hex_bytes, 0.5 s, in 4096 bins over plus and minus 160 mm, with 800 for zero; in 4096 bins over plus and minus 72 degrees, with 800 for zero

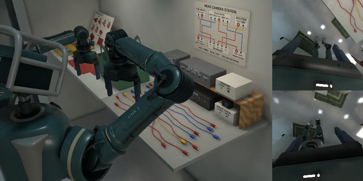R -89 511 944, 0 100 0, 85 0 -52, 110. L -285 593 1332, 0 100 0, 85 0 -52, 110. Base. Camera 933, -4 46 88, 100 9 0

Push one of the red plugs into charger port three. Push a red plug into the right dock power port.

8008008008008008000008008008008008008000009FC9427B6
